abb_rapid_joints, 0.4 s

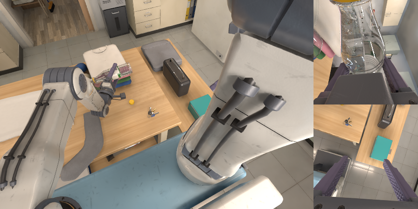R joints 66 -17 143 26 48 85, 446 -363 1287, 35 0 -94, 22 -97 8, 80. L joints -20 86 83 -16 -81 95, 876 -96 1050, 82 -57 3, -1 4 100, 59. Torso joints 933. Camera 224 -30 1661, 50 -23 -83, -42 -91 0
T_ROB_R: MoveAbsJ [65.6,-16.7,142.9,25.5,48.0,84.5], vmax, fine, tool0;
T_ROB_R: g_MoveTo 80.0;
T_ROB_L: MoveAbsJ [-19.6,85.6,83.2,-15.7,-80.8,94.5], vmax, fine, tool0;
T_ROB_L: g_MoveTo 59.0;
Set_torso [932.7];

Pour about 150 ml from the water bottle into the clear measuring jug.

T_ROB_R: MoveAbsJ [65.7,-16.7,142.9,25.5,48.0,84.5], vmax, fine, tool0;
T_ROB_L: MoveAbsJ [-19.6,85.5,83.3,-15.7,-80.8,94.5], vmax, fine, tool0;
T_ROB_L: g_MoveTo 55.7;
